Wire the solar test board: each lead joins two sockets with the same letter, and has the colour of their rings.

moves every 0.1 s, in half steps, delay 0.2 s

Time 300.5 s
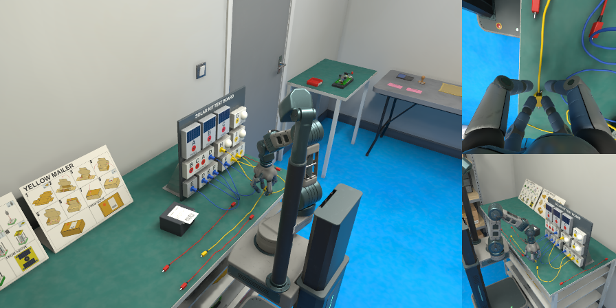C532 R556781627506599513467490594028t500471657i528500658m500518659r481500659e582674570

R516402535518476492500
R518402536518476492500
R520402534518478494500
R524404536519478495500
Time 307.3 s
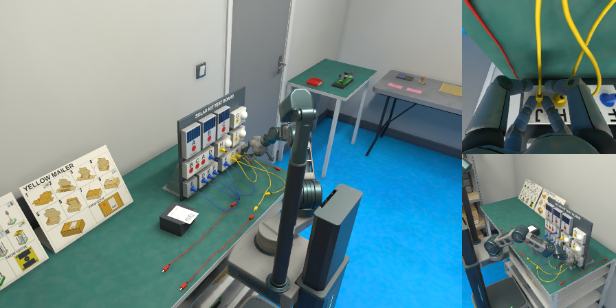C532 R535783704445573540416452474028t500471657i528500658m500519660r482500659e585704617

Rm500503500r494500500
Rm500505500r492500500
Rm500506501r492500500
Rm500505500r492500500
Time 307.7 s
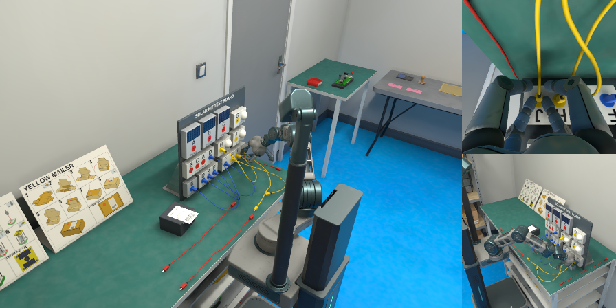C532 R535783704445573540416452474030t500471657i528500658m500520659r480500659e585704618

Rm500505502r492500502
Rr494500504
hold
hold
hold
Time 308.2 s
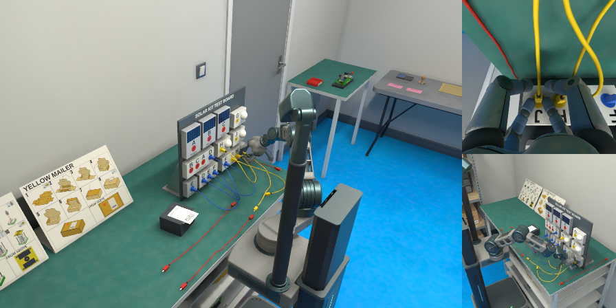C532 R534784705445573540416452473031t500471657i528500658m500521659r477500658e584705618

hold
R501498498506498511500
R507494494515496521500
R513490490518496525500m500498500r502500500
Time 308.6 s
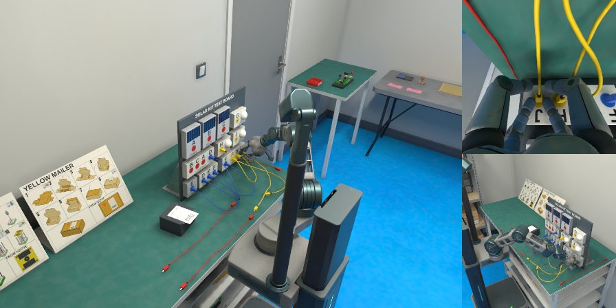C532 R535783704445573540417451473032t500471657i528500658m500522660r477500660e585704618

R514492488517498522500r505500498
R509496493511500515500m500498498r504500497
R505498498m500501498r500500498
Rr497500499
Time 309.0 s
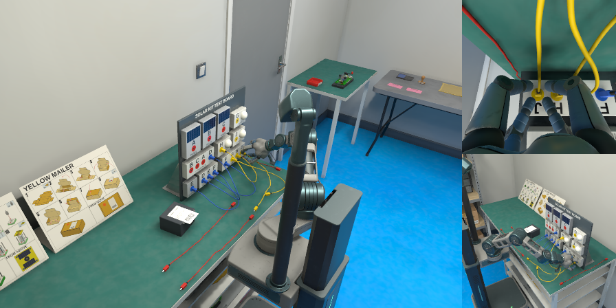C532 R536781703433558547426442465031t500471657i528500658m500522660r478500660e591707616

Rm500502499
R501500498
hold
Rt500509501i492500501m500493500r508500500
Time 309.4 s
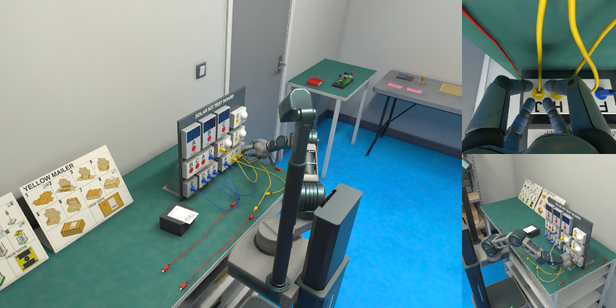C532 R537781703432556547427442465033t500471657i528500658m500523658r476500658e592707616

Rt500513501
Rt500513500i492500501
Ri492500500r503500499
Ri492500499
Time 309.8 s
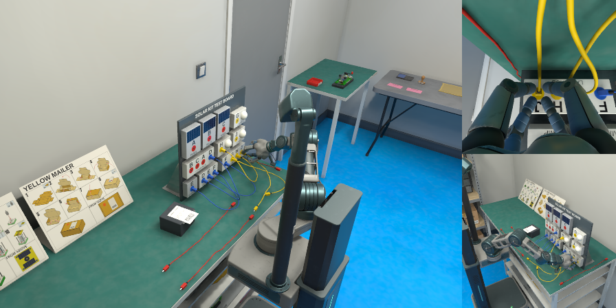C532 R537781703432556547427442465018t500481658i522500659m500518658r482500658e593707616

Rt500502499i491500498
Rt500503499i491500499
hold
Ri491500498
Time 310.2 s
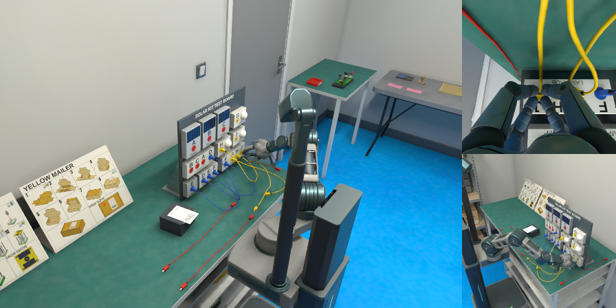C532 R537781703432556547427442465012t500486658i516500659m500516658r484500657e593707616

Rt500503498i487500495
Ri483500492
Ri483500491
hold
hold
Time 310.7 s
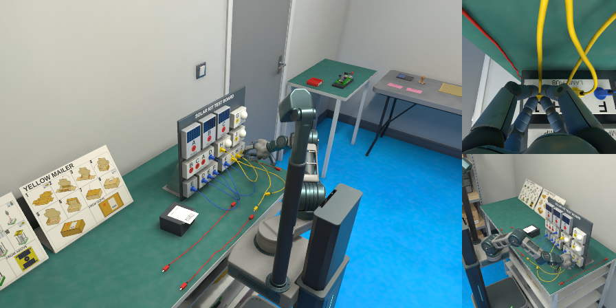C532 R537781702432556547427442465012t500486657i514500660m500516658r484500657e593707616

R498496506
R497494507t500501500i495500496
R495496507
R491498507t500502500i493500495
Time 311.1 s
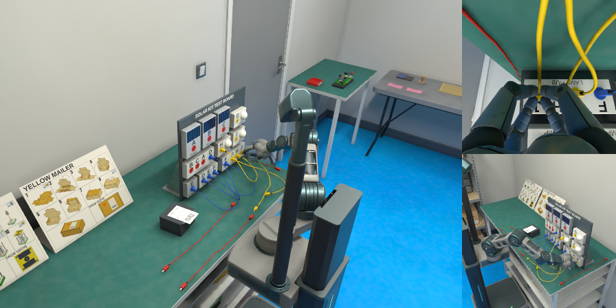C532 R537781703432557547427442465012t500486657i513500660m500516658r484500657e593707616

Rt500503499i489500493
R490500504t500505499i486500493
R490500504t500505498i487500494
hold
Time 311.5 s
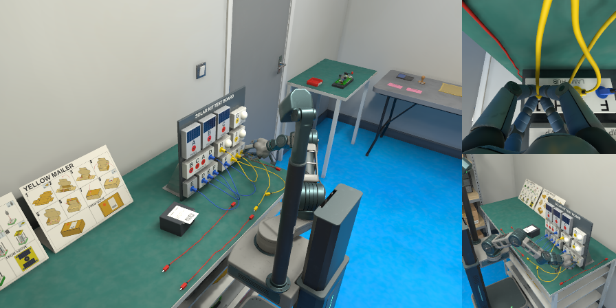C532 R537781703433557547427442465012t500485658i513500658m500516658r484500657e592707616

hold
R487500505t500501499i495500500
R485502505t500501498i493500500r501500500
R482502508t500502497i492500499
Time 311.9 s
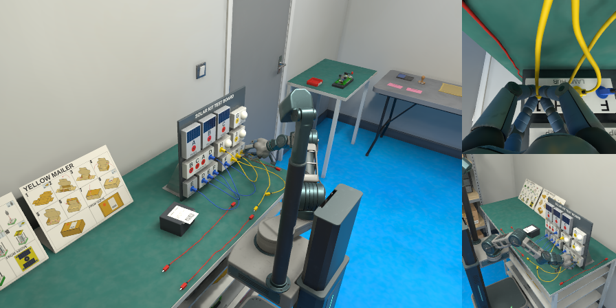C532 R537781703433557547427442465012t500486658i512500658m500516658r484500657e592707616

R476500510t500504496i489500496
R475498513t500506497i487500494
R474498515t500508498i485500492
hold
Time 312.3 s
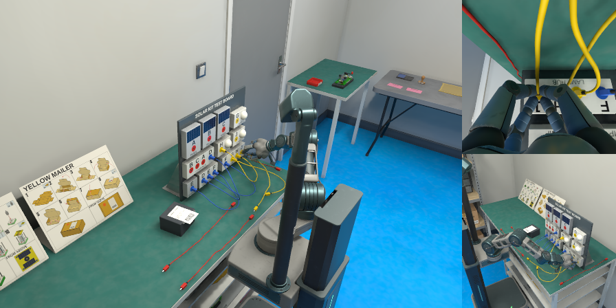C532 R537781703433557547426442466013t500485657i512500660m500516658r484500657e592707616

R480498511
Rt500501500i495500496
Rt500502500i494500496
Rt500503499i492500495
